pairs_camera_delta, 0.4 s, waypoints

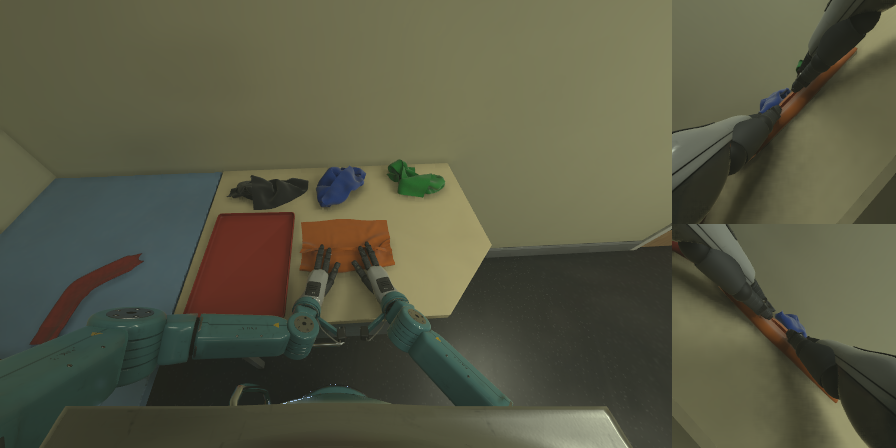R 98 167 715, -9 25 96, -18 -95 23, 29, tips 56 104 74, 27 143 97, 4 153 102. L -40 175 713, 5 25 97, -10 97 -24, 30, tips 55 -104 74, 27 -145 96, 4 -153 102. Base. Head 0 52. Camera 1428, 0 -62 -78

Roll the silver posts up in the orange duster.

R: position x=+0 y=+1 z=+1 thumb thumb_x=+0 thumb_y=+0 thumb_z=+0 index index_x=+0 index_y=-1 index_z=+1 middle middle_x=+0 middle_y=-1 middle_z=+1 | L: position x=+0 y=+1 z=+1 rotation rx=-0.2 ry=+0.0 rz=+0.1 grip=-1 thumb thumb_x=+1 thumb_y=+0 thumb_z=+0 index index_x=-1 index_y=+2 index_z=+1 middle middle_x=+0 middle_y=+0 middle_z=+0 | base forward=+0 left=+0 turn_left=+0.0 | head pan=+0.0 tilt=-0.1
